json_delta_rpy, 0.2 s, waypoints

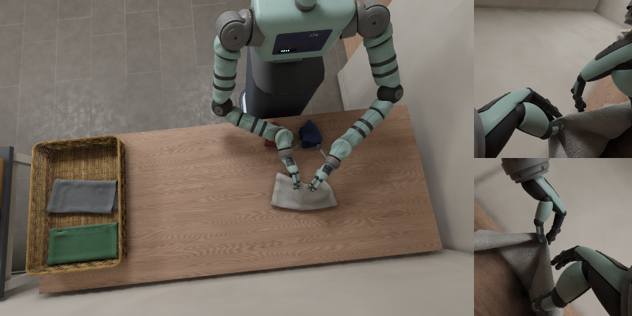R 553 -25 64, 70 8 -71, 71 9 70, 64, tips 13 1 105, 18 77 106, 3 79 105. L 585 33 110, 55 -46 -69, -53 44 -72, 2, tips 13 -31 104, 19 -46 106, 3 -46 105. Base. Camera 651 -268 1186, -20 1 -98, 9 100 -1

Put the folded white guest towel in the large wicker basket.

{"right": {"position": {"x": 6.9, "y": -1.8, "z": -3.4}, "rotation": {"roll": 0.2, "pitch": -0.5, "yaw": -0.5}, "grip": 0.71, "thumb": {"thumb_x": 0.0, "thumb_y": 3.8, "thumb_z": 0.0}, "index": {"index_x": 0.0, "index_y": -3.9, "index_z": 0.0}, "middle": {"middle_x": 0.0, "middle_y": -5.0, "middle_z": 0.0}}, "left": {"position": {"x": -0.2, "y": -0.2, "z": 0.2}, "grip": 0.00, "thumb": {"thumb_x": 0.4, "thumb_y": -12.8, "thumb_z": -4.6}, "index": {"index_x": -2.0, "index_y": 9.3, "index_z": -3.7}, "middle": {"middle_x": 0.5, "middle_y": 5.0, "middle_z": -2.3}}}
